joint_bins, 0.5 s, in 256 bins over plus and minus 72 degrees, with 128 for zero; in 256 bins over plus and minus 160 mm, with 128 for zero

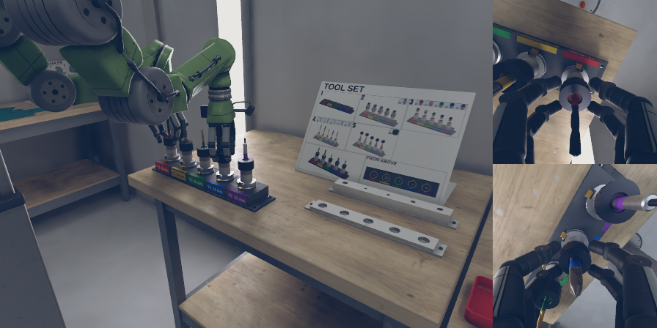R joints -19 -18 43 78 133 131 -62, 417 -80 114, -1 0 -100, -83 -56 0, 34, tips 19 -25 147, 18 25 146, -18 25 146, -18 -25 147. L joints -5 -15 30 93 129 136 61, 416 166 114, 0 0 -100, -29 96 0, 35, tips 18 26 147, 18 -25 147, -18 -25 146, -18 26 147. Torso joints 840. Base. Camera -160 -694 425, 68 63 -38, 67 -75 -4

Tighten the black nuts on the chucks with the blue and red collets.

128 122 141 118 131 122 33 71 128 128 128 128 128 128 128 128 128 128 128 128 128 135 115 136 124 133 224 70 128 128 128 128 128 128 128 128 128 128 128 128 128 128 128 128
